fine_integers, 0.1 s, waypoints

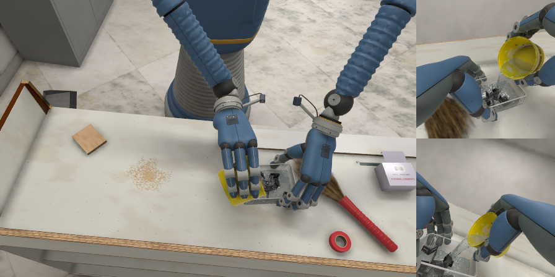R 909 206 137, 71 27 -66, 67 5 74, 115, tips 26 -3 198, 36 138 200, 7 137 199, -22 135 194. L 854 326 39, 16 -43 -89, -98 -19 -9, 115, tips 26 -1 199, 37 -142 200, 7 -141 199, -22 -140 193. Camera 1263 98 936, -52 -3 -86, -14 99 5
90925,20642,13667,16392,19404,10117,11493,2635,-319,19833,3650,13826,19984,688,13703,19949,-2203,13548,19381,85398,32621,3906,21797,-18301,6048,11469,2604,-63,19858,3697,-14154,19978,710,-14090,19938,-2184,-13968,19338

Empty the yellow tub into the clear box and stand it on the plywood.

90731,21025,13883,15678,19393,9614,10091,2580,1709,20056,3669,12428,19961,728,12914,19838,-2176,13129,19365,85362,32620,3935,21809,-18299,6066,9990,2495,-2263,19966,3697,-13034,19989,732,-13547,19847,-2166,-13607,19345
